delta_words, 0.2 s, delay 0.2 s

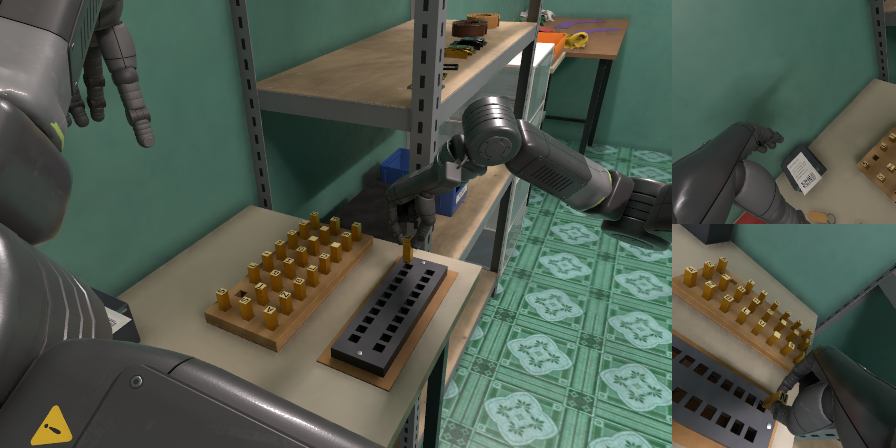R 98 429 657, 0 100 0, -86 -1 51, 1, tips 15 35 124, 16 58 125, 7 45 63, -10 42 56, -22 42 51. L -227 150 463, 0 100 0, 73 0 -68, 96, tips 15 12 123, 21 -106 124, 4 -106 125, -13 -107 122, -28 -104 102. Base. Camera 1283, -2 51 86, 100 5 0

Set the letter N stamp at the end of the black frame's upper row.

R down 7 near 2 cw 1 tipleft 1 close 1t501510497i502490497m500500500r500500500l501500500 L right 0
